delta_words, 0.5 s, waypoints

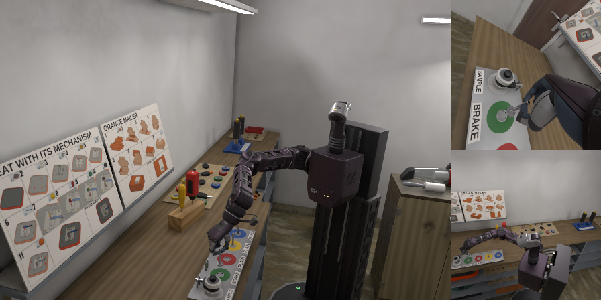R 8 713 1014, 0 100 0, -82 0 -57, 0, tips 15 28 90, 16 45 92, 6 38 55, -9 36 49, -18 35 44. Base. Camera 817, 1 32 95, 100 -4 0

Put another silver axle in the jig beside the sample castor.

R down 37 close 1t500504498i501496498m500500500r500499501l500500500
